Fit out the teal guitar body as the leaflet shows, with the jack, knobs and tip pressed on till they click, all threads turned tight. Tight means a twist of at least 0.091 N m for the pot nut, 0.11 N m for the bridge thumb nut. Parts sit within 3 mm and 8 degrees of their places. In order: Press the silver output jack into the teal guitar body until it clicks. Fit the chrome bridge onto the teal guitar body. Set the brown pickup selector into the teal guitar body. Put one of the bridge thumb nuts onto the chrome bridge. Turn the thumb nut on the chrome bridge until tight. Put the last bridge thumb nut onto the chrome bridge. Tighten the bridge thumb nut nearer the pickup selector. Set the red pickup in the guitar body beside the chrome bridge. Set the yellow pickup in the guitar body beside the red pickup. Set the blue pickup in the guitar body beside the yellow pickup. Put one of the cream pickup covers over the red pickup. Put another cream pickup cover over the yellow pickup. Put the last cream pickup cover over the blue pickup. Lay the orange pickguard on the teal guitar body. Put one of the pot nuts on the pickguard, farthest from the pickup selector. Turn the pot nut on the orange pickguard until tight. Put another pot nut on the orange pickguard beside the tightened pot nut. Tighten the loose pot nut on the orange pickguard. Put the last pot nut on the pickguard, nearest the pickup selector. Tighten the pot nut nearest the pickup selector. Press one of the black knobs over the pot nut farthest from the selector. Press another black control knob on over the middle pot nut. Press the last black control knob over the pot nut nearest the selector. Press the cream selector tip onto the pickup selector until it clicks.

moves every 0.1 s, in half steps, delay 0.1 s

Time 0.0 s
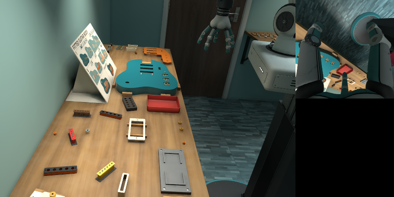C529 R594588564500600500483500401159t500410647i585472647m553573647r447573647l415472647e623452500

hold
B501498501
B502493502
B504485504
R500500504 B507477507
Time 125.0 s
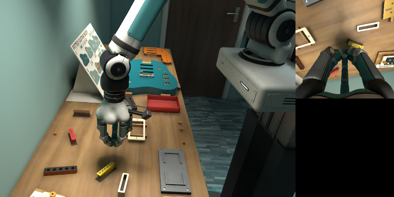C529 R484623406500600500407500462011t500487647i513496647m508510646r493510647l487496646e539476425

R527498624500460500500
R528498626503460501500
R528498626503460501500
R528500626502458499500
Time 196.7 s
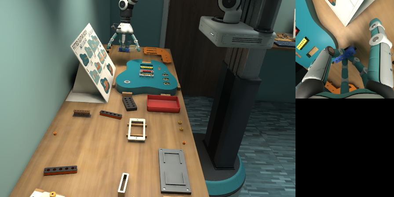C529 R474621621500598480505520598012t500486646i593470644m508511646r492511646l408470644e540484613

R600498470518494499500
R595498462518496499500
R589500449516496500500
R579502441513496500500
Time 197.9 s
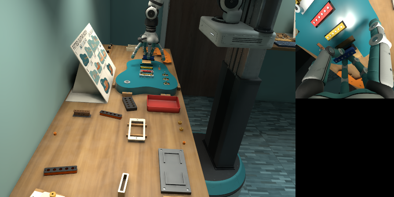C529 R510624604500600500498500600012t500486646i592470644m508511646r492511645l411471645e551469598

hold
R501500502
hold
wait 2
R501500502497500499500
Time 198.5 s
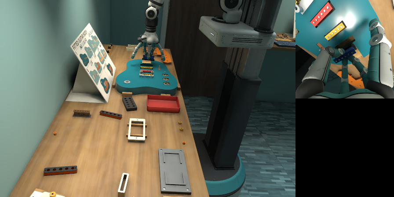C529 R509625604500600500498500600012t500486646i592470644m508511646r492511645l411471645e551469598

R498504501491500496500
R497508499487500493500
R497510499485500494500
R497508499485500494500
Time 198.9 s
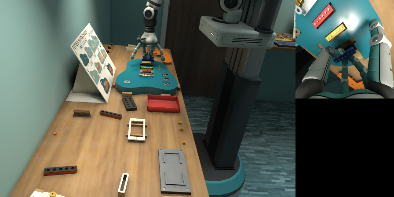C529 R509626603504600492499508600012t500486646i592470644m508511646r492511645l411471645e548471601

R497508499485500494500
R497508499485498494500
R497510499485498494500
R497510499486500496500
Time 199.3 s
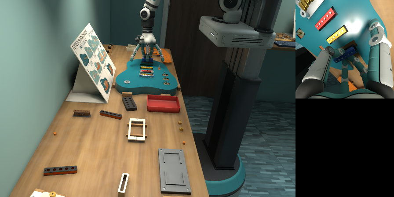C529 R508628603508598483498517599012t500486646i592470644m508511646r492511645l411471645e546474604

R497508499486500496500
R497508499488500495500m498492496r502492496
R500510500
R503508501
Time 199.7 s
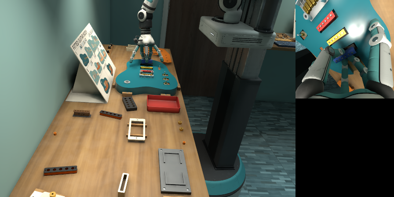C529 R507630602511596475499525597012t500486646i592470644m508511646r492511645l411471645e543478607

R503506501
R501502502
R497500504
R495498507
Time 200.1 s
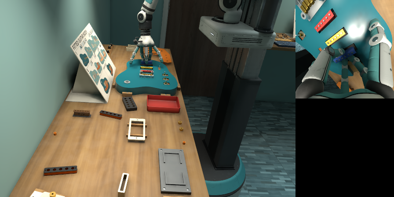C529 R507632602511596475499526597012t500486646i592470644m508511646r492511646l411471645e542479608

R497500506506500503500
R498502501515500507500
R502504495522502511500
R503506494524502510500m499494497
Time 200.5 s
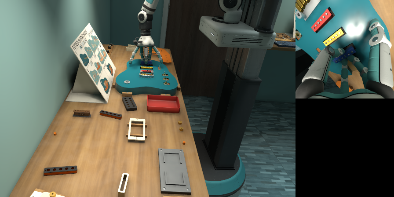C529 R507632603508598481499519598012t500485646i592470644m508510645r492510645l411471645e542479606

R504504495518500508500
R504504495509500504500
R505502497
hold
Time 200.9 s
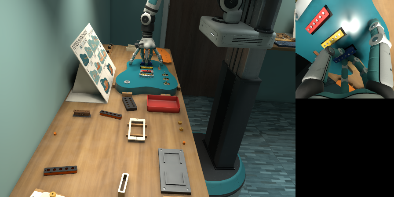C529 R507634602504600492499509600012t500486646i592470644m508511646r492510645l411471645e543477601

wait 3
Rt500507496m499495498r501495497
Rt500502499m500499499r500498499
Rt500499500m500501500r499500500
Rr499500500
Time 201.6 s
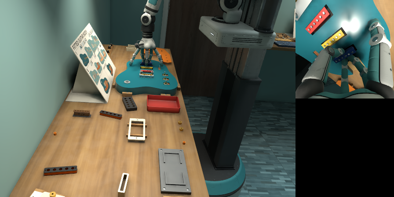C529 R507634602504600492499508600013t500485646i592470644m508511646r492511645l411471645e543477601

Rt500499500m501501500r499501500
hold
Rt500497500m503502500r498503500
Rt500493499i508498495m505506500r495506500l491497495
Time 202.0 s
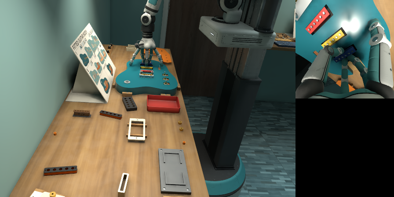C529 R507634602504600492499509600017t500483647i592470644m509513646r491513646l411471645e543477601

Rt500492499i512496492m505507500r495507500l487496492
Rt500495500i513496491m504506501r496505501l487496492
Ri512496491r498503501l488496492
Ri509497492l491497494
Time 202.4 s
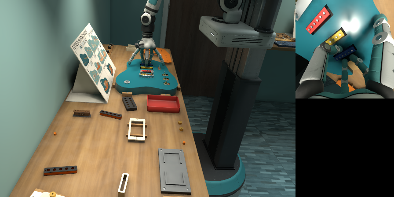C529 R507634602504600492499509600032t500475646i604466636m514519646r486519646l398467637e543477601

R501496502i507498494l493498494
R500478504m501502501l495498495
R497460515l496499496
R487454551
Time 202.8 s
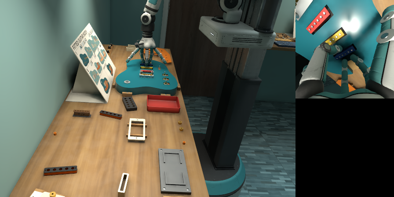C529 R507631602504600492499508600034t500475646i612463629m515520647r486519646l389464631e545474601

R477462588503500501500
R467476614
R465490624503500501500
R464498627504500500500
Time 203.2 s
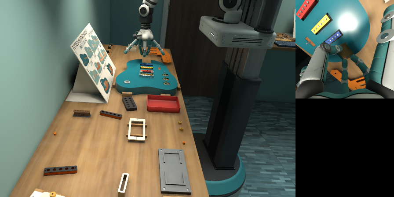C529 R501624621503600492499508600034t500475646i613463629m515521647r486519646l388464629e548474612

R463498625505500502500
R463498625505502502500
R463498625505502502500
R463498625506500503500
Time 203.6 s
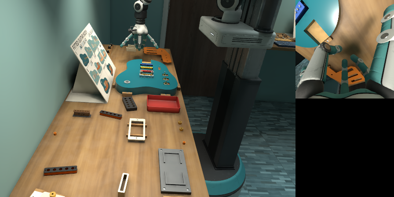C529 R494624645503600495499505600034t500475646i613463629m515521647r486520646l388464629e547480621

R463498625
R463500625504500503500
R464506622505502502500
R467518611
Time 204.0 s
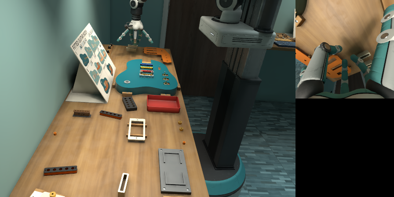C529 R485624672501600497499503600034t500475646i613463629m515521647r486520646l388464629e545490633

R474528594504500503500
R483534560
R493534529504500503500
R499520507
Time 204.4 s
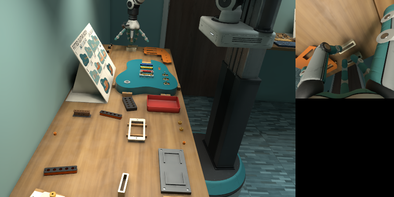C529 R479631692501600499500501600034t500475646i613463629m515521647r486520646l388464629e542507643

hold
R501496497
hold
R501502497
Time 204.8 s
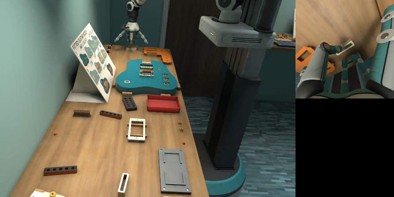C529 R479633693500600500500500600034t500475646i613463629m515521647r486520646l388464629e542507643

R501512497
R501522497
R503530496
R503532496
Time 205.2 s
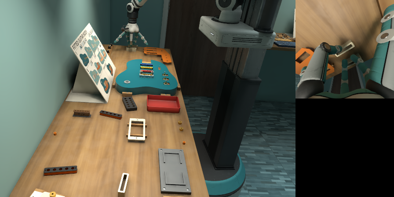C529 R479636693500600500500500600034t500475646i613463629m515521647r486520646l388464629e541511643

R502526499
R502516499
R502506499
hold
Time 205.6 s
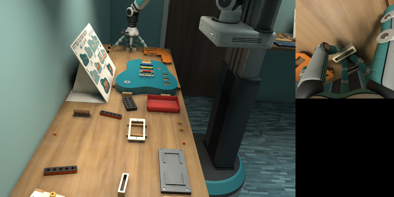C529 R479642693500600500500500600034t500475646i613463629m515521647r486520646l388464629e540514644

hold
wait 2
R503498496
R503496496
R503496496
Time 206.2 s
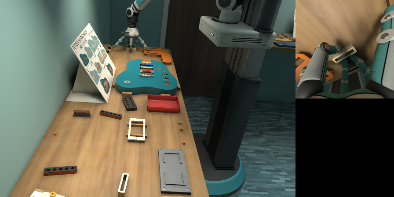C529 R479642693500600500500500600034t500475646i613463629m515521647r486520646l388464629e540514644

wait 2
Rm500499500
Rt500504500m498496500r502497500
Rt500505500m497495500r503496500
Rt500505500m496495500
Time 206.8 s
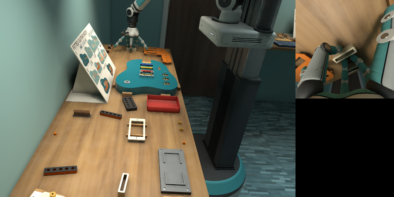C529 R479642692500600500500500600031t500477647i613463629m514519647r486518647l388464629e540513644

Rt500505500m496495500r503496500
Rt500505500m496495499r503496500
Rt500503500m496495499r503496500
Rt500502499m498497499r501498499
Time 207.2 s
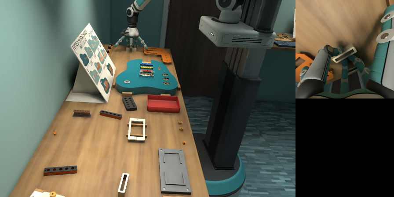C529 R479642692500600500500500600020t500482647i613463629m510514648r490514648l388464629e540513644

Rt500507496i497501503m496494496r503496496l501500501
Rt500511494i494502505m495492495r505493495l504501503
Rt500512493i494502505m495491494r505493495l506502505
R502492499i494502505m495491495r504492496l506502505
R504484498t500511494i494502505l506502505
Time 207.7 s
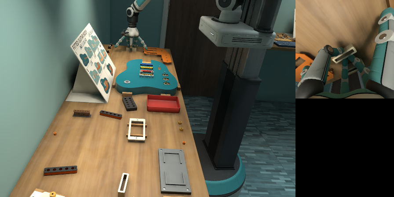C529 R479642692500600500500500600018t500483646i607465634m509513647r491514646l392465632e540513644

R503468496500498500500i494502505l506502505
R502448495500496500500i494502504l506502504
R506430478500482500500i494502504l506502504
R514418451500462500500i494502504l507502504
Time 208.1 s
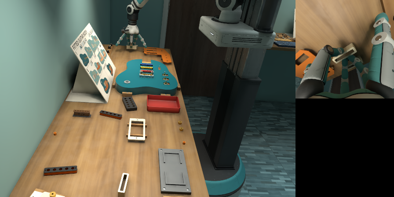C529 R479636692500600500498500600018t500483646i601467639m509514647r490514646l398467637e541509643

R520428420500444500500i493502504l506502504
R526452397500430500500
R530478388499422498500m496490495r503492496l505502503
R529492391499420498500i497501501l506502503
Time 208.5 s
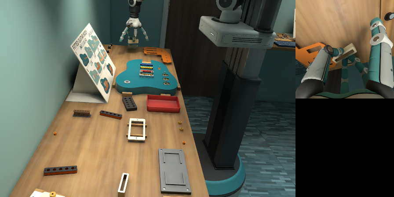C529 R482622677499600500461499592018t500483646i594470643m509514647r490514646l405469642e545491634

R526498397500420500500
R526498401500420500500i497501501
R525498404499420498500
R524498407499420498500
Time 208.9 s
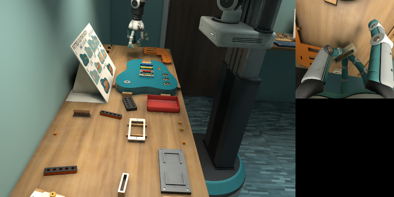C529 R489621652500600501412499548018t500483646i590471645m509513647r490514646l410471645e547479621

R524498410499420498500
R524498411498420501500
R523498412498420501500
R523498412500420500500
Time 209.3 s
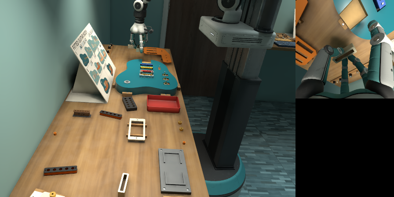C529 R494621633499600500400499491018t500483646i589471645m509513647r490514646l410471645e548474612

R524498410499418498500
R524498407499418498500m497489494r502492496
R525498404500420500500
R526500401500420500500
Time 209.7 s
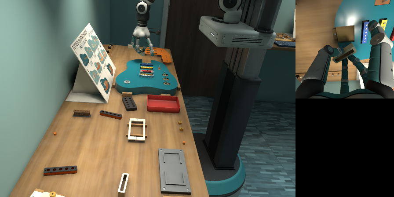C529 R498621614500600501423500436018t500483646i589471645m509513647r490513646l410471645e550470601

R527500396497420499500
R530500388497422499500
R531500390500428500500
R527504396500440500500
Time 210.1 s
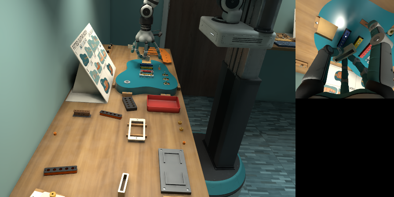C529 R503621594500600500465500406018t500483646i589471645m509513646r490513646l410471645e551468592

R522512420497456499500
R514518447497472499500
R508514473498486501500m498490495
R504504491498494501500
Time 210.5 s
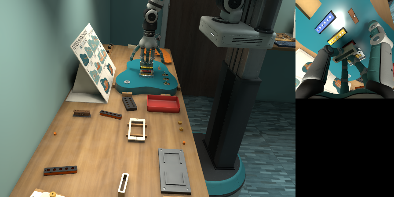C529 R508624575500600501501501400018t500483646i589471645m509513646r490513646l410471645e550469581

hold
R502498504
hold
hold
